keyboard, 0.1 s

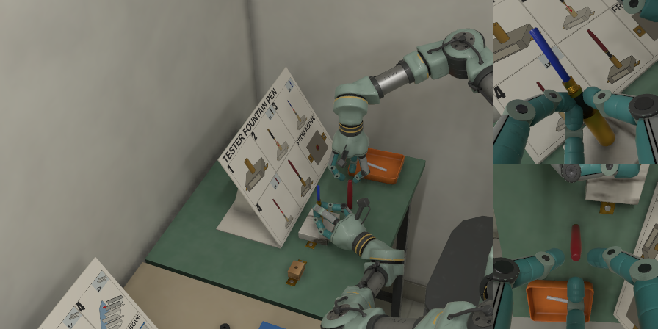R 158 1221 1315, 0 100 0, -64 0 77, 27, tips 0 -21 147, 18 11 147, -19 11 147. L 68 1263 1236, -61 0 79, 79 0 61, 4, tips 0 16 145, 5 -5 144, -4 -4 142. Base. Camera 2166, -6 66 75, 100 9 0

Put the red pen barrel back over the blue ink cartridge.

R> f11 w1 L> z23
